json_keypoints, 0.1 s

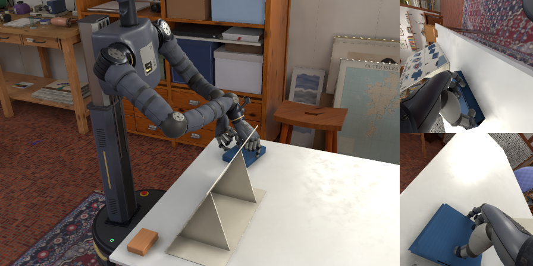R 552 -56 781, -10 4 -99, 91 -39 -11, 51, tips 15 1 124, 15 92 126, 6 43 74, -10 40 66, -21 39 59. L 479 -2 769, 69 -5 -73, 24 96 17, 39, tips 15 -10 115, 15 -84 116, 6 -43 74, -10 -40 66, -21 -40 60. Base. Camera 830 -1519 1666, -28 84 -47, 96 29 -4
{"right": {"points": [564.8, -60.6, 900.7, 519.8, -41.8, 785.4, 585.1, -69.8, 777.5], "thumb": [15.1, 1.3, 124.1], "index": [15.4, 92.1, 125.8], "middle": [6.1, 43.4, 74.2], "ring": [-9.7, 40.2, 66.2], "little": [-21.4, 39.2, 59.4]}, "left": {"points": [396.2, 3.1, 856.2, 485.7, 25.8, 774.1, 471.6, -30.7, 764.3], "thumb": [15.2, -9.8, 115.0], "index": [15.2, -84.2, 115.6], "middle": [5.9, -43.4, 74.4], "ring": [-10.3, -39.7, 66.0], "little": [-21.4, -39.5, 59.6]}, "base": [0.0, 0.0, 0.000]}

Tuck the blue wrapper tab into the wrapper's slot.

{"right": {"points": [563.6, -67.1, 912.1, 520.5, -44.7, 797.0, 583.9, -73.3, 788.9], "thumb": [15.3, 1.9, 124.2], "index": [14.4, 90.1, 125.8], "middle": [6.1, 43.5, 74.8], "ring": [-9.8, 40.3, 65.6], "little": [-21.5, 39.2, 59.3]}, "left": {"points": [399.3, 14.0, 872.1, 485.5, 33.9, 785.7, 471.4, -23.5, 778.9], "thumb": [15.7, -10.4, 114.9], "index": [14.5, -85.5, 116.0], "middle": [6.0, -44.1, 74.2], "ring": [-10.4, -39.9, 66.1], "little": [-21.2, -39.0, 60.3]}, "base": [-0.1, 0.0, 0.000]}
